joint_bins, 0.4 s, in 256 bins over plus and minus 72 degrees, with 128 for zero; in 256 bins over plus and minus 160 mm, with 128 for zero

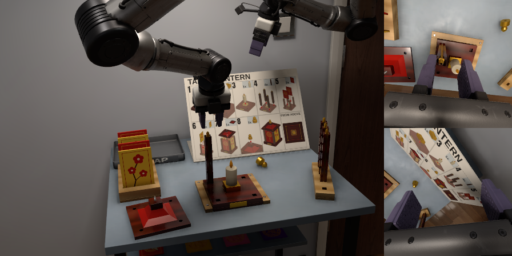R joints 11 44 -33 138 -151 102 32, 364 -240 369, 34 -3 -94, 32 -94 14, 94. L joints 55 37 -112 120 25 -63 -117, 319 100 220, 23 -20 -95, -65 -76 0, 36. Torso joints 621. Base. Camera -301 895 593, 61 -70 -36, -77 -64 -6

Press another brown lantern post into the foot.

128 128 128 128 128 128 128 255 124 117 126 142 122 109 134 97 128 128 128 128
